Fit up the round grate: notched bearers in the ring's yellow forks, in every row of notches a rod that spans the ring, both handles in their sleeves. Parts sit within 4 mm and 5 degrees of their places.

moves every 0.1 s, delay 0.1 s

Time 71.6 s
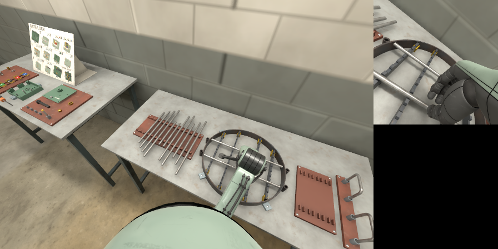C549 R560674342499600495548504587012t519540648i531571650m508571650r487551569e509665258 E497549

R460489525499487500500i499502500r500499507
R457494526499484500500r500499506
R458497526499483501500r500499505
R458499526499482501500
R458500526499482501500
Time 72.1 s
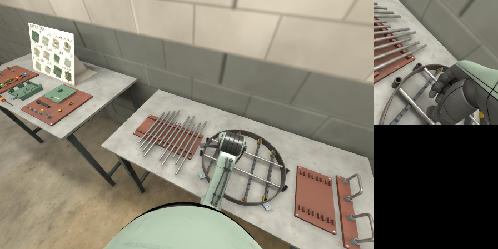C549 R538669356502600493523506597015t519539648i530574650m508573650r487549579e509663267 E497549

R459500526499482500500r500500501
R458500526499481500500
R458500526499481501500
R458500526499482501500
R458500526499483501500
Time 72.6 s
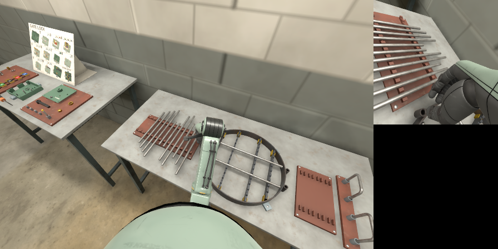C549 R515668370505599491488510599015t519539648i530574650m508573650r487549580e506660277 E497549

R458500526499482501500
R458500526500482501500
R458500526500482501500
R459501526499482500500
R459500526499482500500
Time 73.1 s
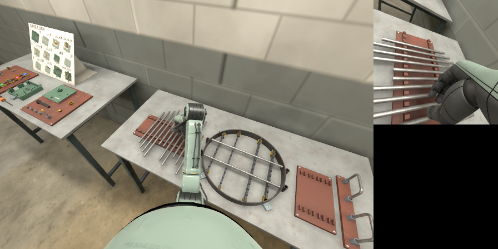C549 R491668384508599490455512589015t519539648i530574650m508573650r487549580e501655291 E497549

R458500526500482501500
R458500526500482501500
R459501525499482501500
R459501526499482501500
R459502526500483501500
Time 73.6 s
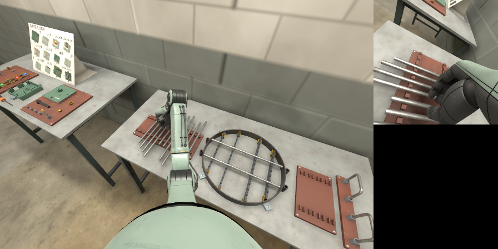C549 R468669398512599491428515567015t519539648i530574650m508573650r487549580e494644307 E497549

R460504525500484501500
R463508523500486501500
R466511521500489501500
R475515516501493501500
R487518510501497500500
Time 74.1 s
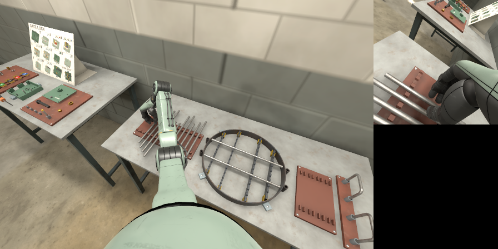C549 R447673411514599492412516546015t519539648i530574650m508573650r487549580e485629322 E497549

R495515504
R499506501501500501500
R501501500
hold
hold
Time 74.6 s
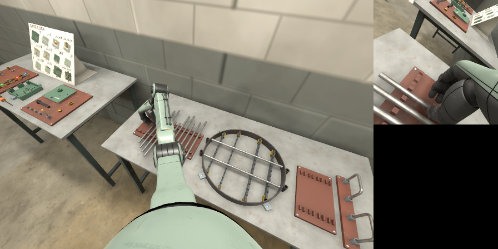C549 R445677412513599493412515544015t519539648i530574650m508573650r487549580e483626324 E497549

hold
hold
R501501500
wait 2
R500501500
R501506499
R501511499
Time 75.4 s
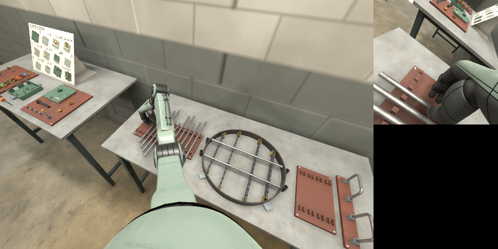C549 R445678412513599493412515544015t519539648i530574650m508573650r487549580e483626324 E497549

R501512499
R501510499t500501501i500497500m500498500
R500507500t500504501i500494500m500495500
R500504500t500498501i500493500m500495500
Ri500493500m500495500
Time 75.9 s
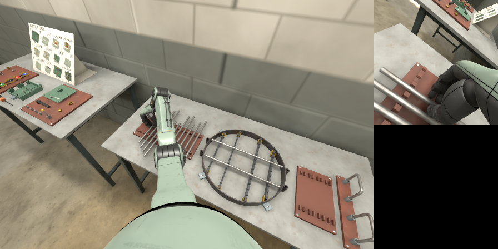C549 R445683412513599493412515545011t519541649i530571651m508571650r487549580e483627323 E497549

Rt501506499i500496499m500498499
R501503499t502516495i499494497m500495497r500500497
Rt503526491i498490495m499491495r500500496
R501502499t503528490i497488495m499490495
Rt503526490i497487495m499489495r500500497
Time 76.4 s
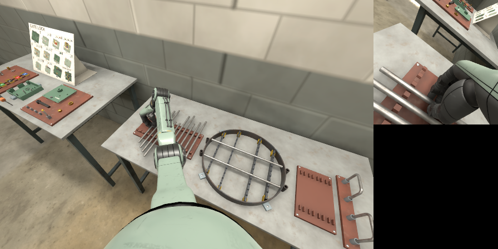C549 R445683412513599493412515545006t520543649i531568650m508568650r487549577e483627323 E497549

R500498500r500500497
R501492499r500500497
R506482499r500501497
R514474498500501500500m499488494r500501497
R528474494501504500500
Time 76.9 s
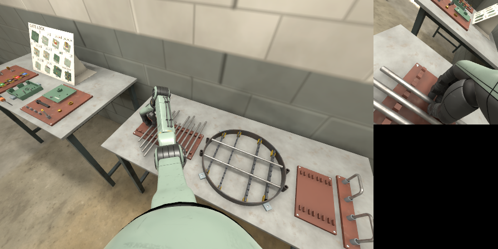C549 R447680412513599493412515544006t519543648i530568650m508568650r487549573e484628322 E497549

R542480491501508500500r500501497
R550489490500513501500
R551494490500517501500
R551497490500518500500r500501498
R550498490501518500500
